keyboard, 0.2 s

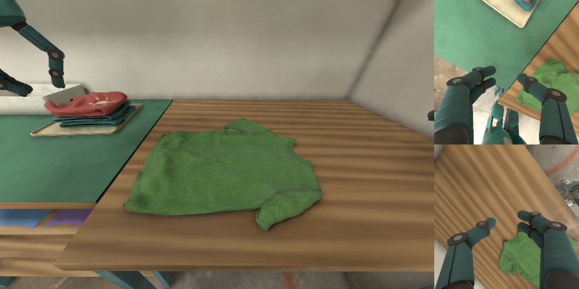R 331 70 201, 24 97 10, -61 23 -76, 37, tips 0 -27 146, 12 26 146, -12 26 146. L -351 67 302, 5 100 7, 86 -8 51, 36, tips 0 27 145, 12 -26 147, -12 -26 146. Base. Head 0 36. Camera 259, 0 58 81, 100 0 0

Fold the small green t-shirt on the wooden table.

R> a11 s1 x7 thumb 0 6 -2 index 0 -4 -1 middle 0 -4 -1 L> d5 f1 w3 i1 e2 x7 thumb 0 -5 -1 index 0 4 -2 middle 0 5 -1
